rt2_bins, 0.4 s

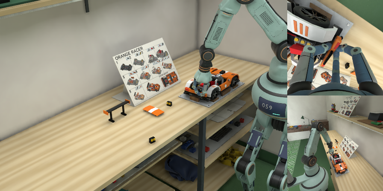R 203 -339 60, -4 -15 -99, 100 -8 -3, 7, tips 0 -18 145, 6 6 143, -4 6 144. Base. Camera 1649 601 928, -65 -61 -45, -67 74 -5

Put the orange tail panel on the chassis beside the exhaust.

0 128 128 128 128 128 128 239 128 107 139 148 141 143 107 144 146 128 128 128
